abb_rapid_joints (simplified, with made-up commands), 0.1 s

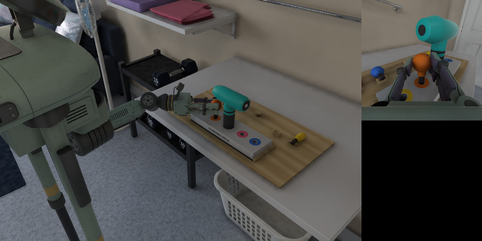R joints -93 54 94 131 76 28 41, 693 -74 106, 59 -80 -1, -80 -59 2, 39. Torso joints 618. Base. Camera -52 -693 738, 55 60 -59, 71 -70 -5
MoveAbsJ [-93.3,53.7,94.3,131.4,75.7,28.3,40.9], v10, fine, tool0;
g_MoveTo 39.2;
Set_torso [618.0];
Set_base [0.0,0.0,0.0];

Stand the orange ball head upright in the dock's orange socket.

MoveAbsJ [-93.6,53.0,94.7,131.0,75.2,29.0,42.3], v30, fine, tool0;
g_MoveTo 1.0;
Set_base [0.0,0.2,0.0];
